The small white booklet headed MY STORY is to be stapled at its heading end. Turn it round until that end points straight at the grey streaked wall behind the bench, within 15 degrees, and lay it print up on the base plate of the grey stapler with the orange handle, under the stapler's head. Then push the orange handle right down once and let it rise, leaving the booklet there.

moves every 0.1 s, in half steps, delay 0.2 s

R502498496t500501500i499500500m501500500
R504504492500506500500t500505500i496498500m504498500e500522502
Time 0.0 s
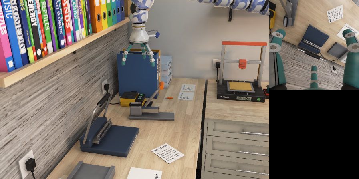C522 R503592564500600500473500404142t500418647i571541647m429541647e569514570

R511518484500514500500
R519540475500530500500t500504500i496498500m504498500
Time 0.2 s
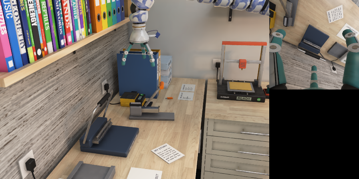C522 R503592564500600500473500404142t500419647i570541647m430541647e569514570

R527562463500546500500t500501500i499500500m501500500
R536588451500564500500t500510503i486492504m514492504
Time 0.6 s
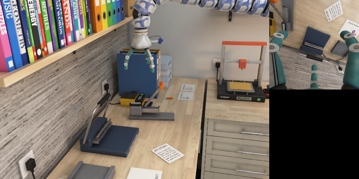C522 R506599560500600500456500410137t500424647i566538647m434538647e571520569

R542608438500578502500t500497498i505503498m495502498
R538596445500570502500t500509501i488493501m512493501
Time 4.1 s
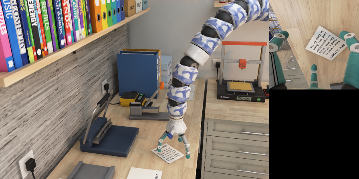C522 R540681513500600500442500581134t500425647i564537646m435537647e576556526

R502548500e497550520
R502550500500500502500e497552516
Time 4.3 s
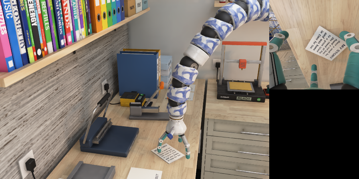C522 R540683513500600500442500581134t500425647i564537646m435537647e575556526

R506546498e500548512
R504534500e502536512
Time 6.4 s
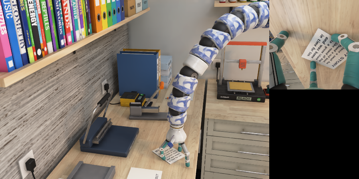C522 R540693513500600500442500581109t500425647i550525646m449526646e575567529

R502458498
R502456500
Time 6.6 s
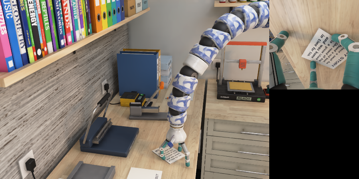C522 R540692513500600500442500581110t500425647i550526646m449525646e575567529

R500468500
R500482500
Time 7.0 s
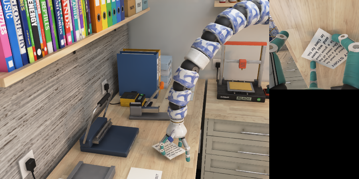C522 R540685513499600500442500581110t500425647i550526646m449525646e577561529

hold
R503498514500496500500
R507498536500492500500
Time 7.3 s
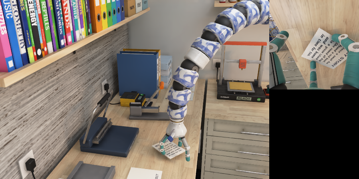C522 R540685513500600500442500581110t500425647i550526646m449525646e577561530

R511498568500486500500
R516498595500480500500
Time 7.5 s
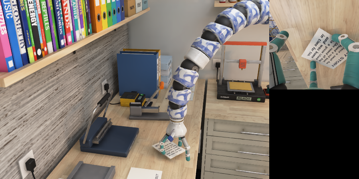C522 R540685514500600500441500581110t500425647i550526646m449525646e577561530

R521500617500476500500e511492580
R523500627500474500500e513492587
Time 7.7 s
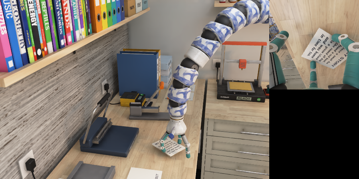C522 R541685520500600500438500578110t500425647i550526646m449525646e578561534

R525500633502472500500e513490587
R523500633502472500500e513492589
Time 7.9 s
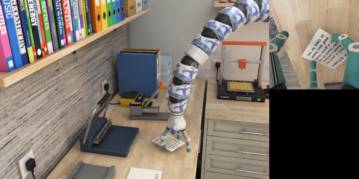C522 R543685530500600499432500573110t500425647i550526646m449525646e579560541

R523500633502470500500e511492588
R523500631502472500500e511496590
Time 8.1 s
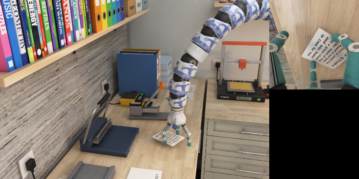C522 R545686542500600500426500567110t500425647i550526646m449525646e581559548

R523498631502472500500e516496595
R525498631500472500500e522498603
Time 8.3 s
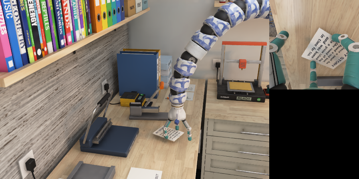C522 R546686551500600500422500563110t500425647i550526646m449525646e582559556

R527498631500470500500e526506609
R527498631502470500500
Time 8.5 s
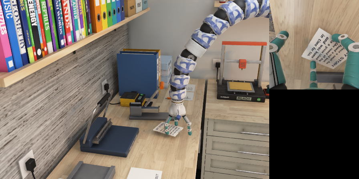C522 R548686565499600500416500554110t500425647i550526646m449525646e583558564

R523500631502470500500
R519498629502470500500
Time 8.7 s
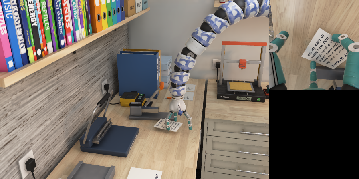C522 R551686576500600500411500546110t500425647i550526646m449525646e586558573

R513498621500472500500
R508498608500476500500
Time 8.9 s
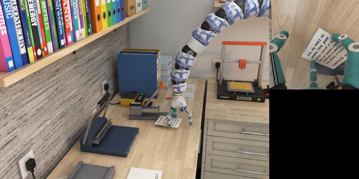C522 R553686587500600500408500538110t500425647i550526646m449525646e588559582

R499500590500480500500
R491500572502484500500
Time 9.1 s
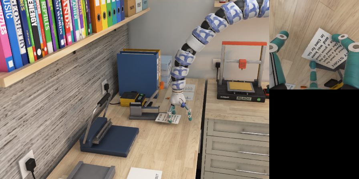C522 R553686598500600500405500530110t500425647i550526646m449525646e590560591

R484504549
R481506531502494502500
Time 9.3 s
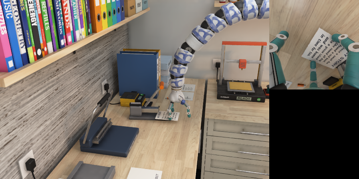C522 R553686605500600499403500525110t500425647i550526646m449525646e592561598

R485506515
hold
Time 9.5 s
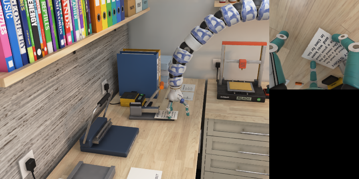C522 R552687610500600500402500522110t500425647i550526646m449525646e592562602

hold
hold
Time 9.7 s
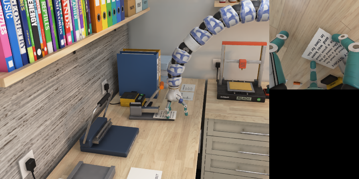C522 R550687611500600500402500521110t500425647i550526646m449525646e591564603

hold
hold
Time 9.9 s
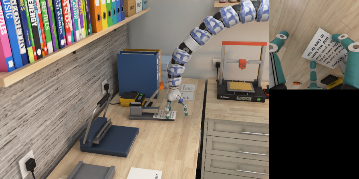C522 R550688611500600500402500521110t500425647i550526646m449525646e591564603

R500498496
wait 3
Ri510506500m490506500
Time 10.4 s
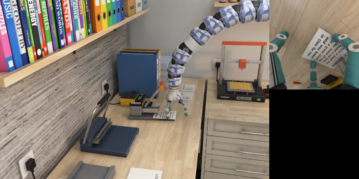C522 R550688611500600500402499521110t500425647i550526646m449525646e591564603

Ri513507499m487507499
Ri516508498m484509498
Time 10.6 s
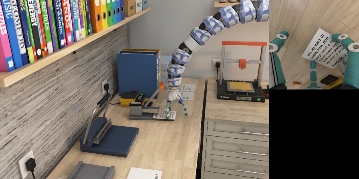C522 R550688611500600500402499521110t500425647i550526646m449525646e591564603

Ri510506499m490506499
Ri501502500m499503500
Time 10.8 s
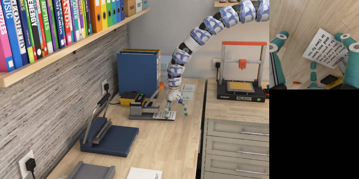C522 R550688611499600500402499521122t500425647i558531646m442530646e591564603

Ri496500501m504501501
hold
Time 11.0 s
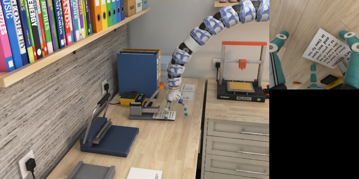C522 R550688611499600500402499521132t500425647i565535645m435534645e591564603

hold
hold
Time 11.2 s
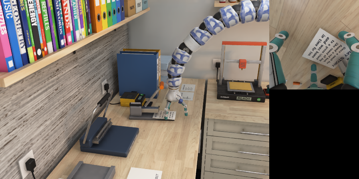C522 R550688611499600500402499521129t500425647i562535646m438535646e591564603

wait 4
R506476496t500495500i509506500m492505500
R510452496500498498500
R514416499498496494500
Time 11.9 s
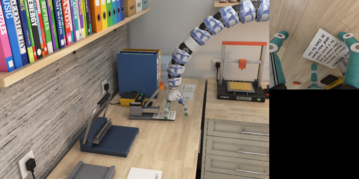C522 R550688611499600500402499521127t500425647i561534646m439535646e591564603

R516390501498492488500e522432503
R516372501497490482500e522426507
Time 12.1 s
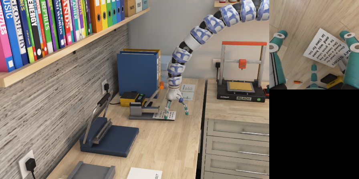C522 R551686611499600500402499521135t500422647i565537646m435537646e592561602

R510366502495488478500e506426510
R474386505495490482500e477448515
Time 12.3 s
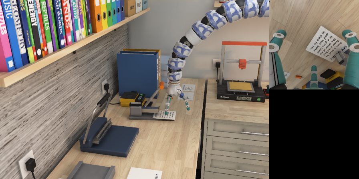C522 R552677611502600500402502519142t500420647i570540646m431540646e594555602

R438420506
R418468507
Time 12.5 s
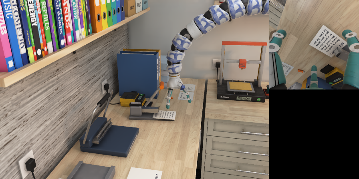C522 R553666612507600500402507516142t500420647i570540646m431540646e595548602

R418504507
R444536508500500498500
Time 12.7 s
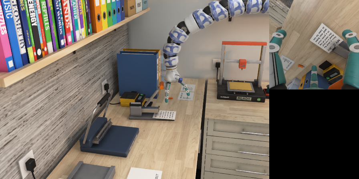C522 R549657612511599499402511513142t500420647i570540646m431540646e592545603

R470552503
R502556500502500502500
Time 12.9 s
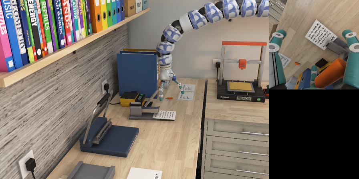C522 R541657613512599498402513513142t500420647i570540646m431540646e587548604

R522556497502500506500
R534554493504500510500i499499501
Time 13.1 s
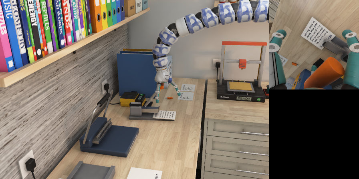C522 R538661614513599497402514513142t500420647i570540646m431540646e584554604

R542554494504500510500
R542558492502500510500m499500501
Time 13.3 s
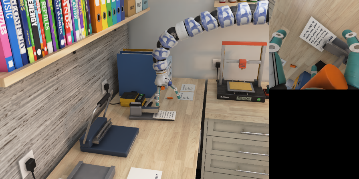C522 R539665614513599498402513513142t500420647i570540646m431540646e584557604

R540562492502500508500
R536564491502500508500
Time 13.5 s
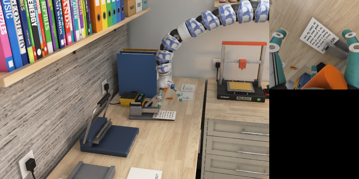C522 R542669614509600499401509513142t500420647i569540647m431540646e586556604

R530564493502500508500
R528564493502500506500m501500500
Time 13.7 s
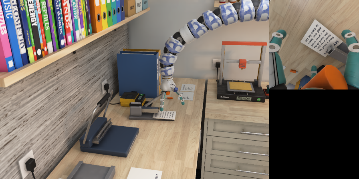C522 R545674613507600499401507513142t500420647i569540647m430540647e588557604

R524562493502500506500
R518554493502500506500
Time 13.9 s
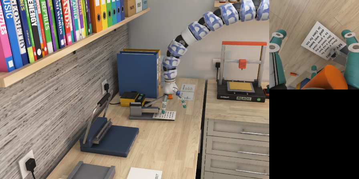C522 R547679613504600499401504513142t500420647i569539647m430540647e589559604

R514548495
R512534494i500501500
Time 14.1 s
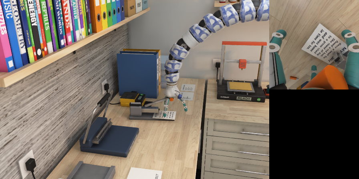C522 R549682613502600500401502513142t500420647i569539647m431540647e590562604

hold
hold
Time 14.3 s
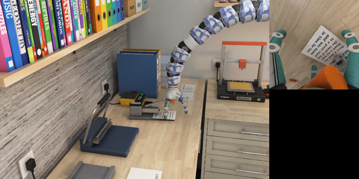C522 R550687613500600500401500513142t500420647i569539647m431540647e590564604

R504504494t500498500i502501499m498502499
R500484496498500496500i503501499e502494502
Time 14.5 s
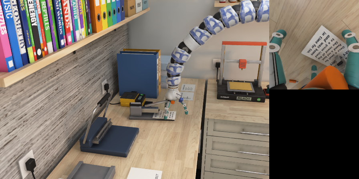C522 R550687613500600500401500513142t500420647i569540647m431540647e590564604

R490460498498500494500m497502499e498480502
R482440499498500492500i502501500e496474504
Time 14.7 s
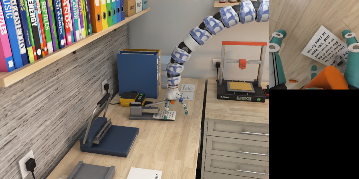C522 R550687613500600500401500513142t500420647i569540647m431540647e590564604

R472432501498500490500
R464432501498500490500
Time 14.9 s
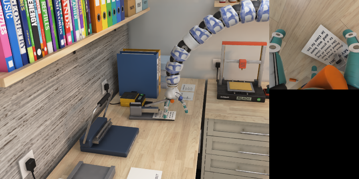C522 R549684613502600500401502513142t500418647i571541646m429541646e590562604

R458436502498500490500
R456436502498500492500i499499501m501499501
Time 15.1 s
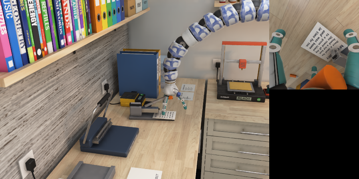C522 R546677613505600499401505513142t500418647i572542646m428542646e589559604

R462428503500500494500
R472418501500500494500i499499500
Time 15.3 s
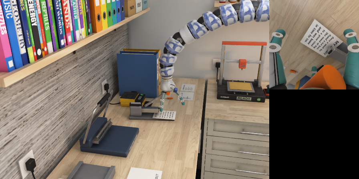C522 R543672613508600499401508513142t500418647i572542646m428542646e587557604

R484402499500500498500
R498388498500500502500
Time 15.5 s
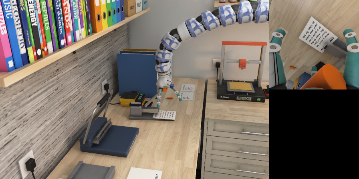C522 R539666614510599498401510513142t500418647i572542647m428542646e585556604

R498372506502500508500e528412509
R494362510502500510500e542414514
